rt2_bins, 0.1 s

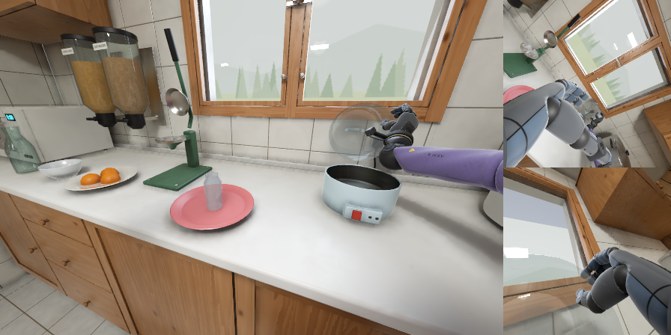R 577 -720 268, 82 -57 2, -40 -55 74, 19, tips 17 26 103, 26 61 105, 7 61 105. L 448 42 492, -32 -94 9, -91 33 25, 83, tips 17 11 104, 26 -92 107, 7 -92 107. Camera 228 -40 318, 85 -39 -36, -42 -91 0

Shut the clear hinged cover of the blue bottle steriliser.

0 128 128 128 128 128 128 139 128 128 128 128 128 128 128 128 128 128 128 128 128 128 128 0 128 128 128 128 128 128 128 128 128
